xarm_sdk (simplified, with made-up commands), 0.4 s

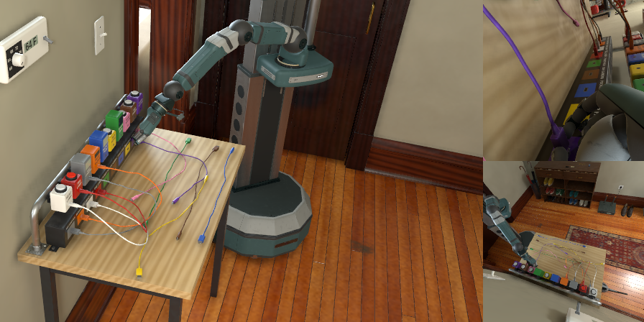R 221 -779 30, -35 -42 -84, 74 -67 3, 5, tips 17 33 107, 19 60 108, 7 45 63. Base. Camera 1969 -1477 1216, -69 47 -55, 49 86 11
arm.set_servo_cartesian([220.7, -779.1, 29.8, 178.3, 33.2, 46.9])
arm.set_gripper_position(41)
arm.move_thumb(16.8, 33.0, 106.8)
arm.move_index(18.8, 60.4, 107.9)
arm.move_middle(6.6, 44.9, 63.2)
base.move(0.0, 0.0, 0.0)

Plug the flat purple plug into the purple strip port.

arm.set_servo_cartesian([215.5, -783.9, 29.5, 178.3, 33.2, 46.4])
arm.set_gripper_position(0)
arm.move_thumb(20.0, 57.1, 91.8)
arm.move_index(23.4, 37.7, 91.3)
arm.move_middle(6.6, 44.9, 63.3)
